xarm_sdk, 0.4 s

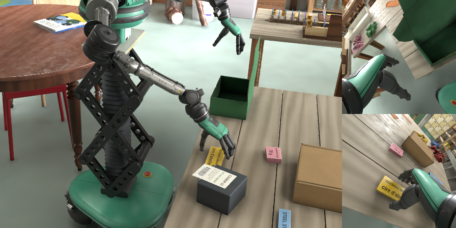R 479 -425 836, -1 -1 -100, 100 -4 -1, 78, tips 15 0 125, 21 94 126, 4 94 125, -13 95 121, -28 95 107. L 429 224 973, -21 1 -98, -98 0 21, 96, tips 15 12 123, 21 -102 125, 4 -106 126, -13 -107 122, -28 -104 103. Base. Camera 608 -1784 1710, -18 86 -48, 97 23 3
right.set_servo_cartesian([478.9, -425.3, 836.0, -179.4, 0.7, 87.7])
right.set_gripper_position(694)
right.move_thumb(14.7, 0.3, 124.6)
right.move_index(20.9, 93.6, 125.5)
right.move_middle(3.8, 93.6, 125.4)
right.move_ring(-12.6, 94.6, 121.3)
right.move_little(-27.6, 95.0, 107.0)
left.set_servo_cartesian([428.5, 224.1, 973.4, 167.7, 0.6, -90.0])
left.set_gripper_position(850)
left.move_thumb(15.4, 12.5, 122.9)
left.move_index(20.5, -102.0, 125.4)
left.move_middle(3.9, -106.1, 125.5)
left.move_ring(-12.6, -106.6, 121.9)
left.move_little(-28.0, -103.6, 102.7)
base.move(0.0, 0.0, 0.0)

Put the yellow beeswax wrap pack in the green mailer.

right.set_servo_cartesian([478.6, -425.9, 817.8, -179.5, 0.7, 87.7])
right.set_gripper_position(693)
right.move_thumb(14.9, 0.4, 124.8)
right.move_index(20.8, 93.8, 125.5)
right.move_middle(3.9, 93.7, 125.4)
right.move_ring(-12.6, 94.8, 121.3)
right.move_little(-28.0, 95.3, 106.9)
left.set_servo_cartesian([428.3, 224.2, 973.6, 167.7, 0.6, -90.0])
left.move_thumb(15.6, 12.3, 122.7)
left.move_index(20.8, -105.9, 123.9)
left.move_middle(3.8, -106.3, 125.5)
left.move_ring(-12.1, -107.3, 121.8)
left.move_little(-28.2, -105.0, 102.3)
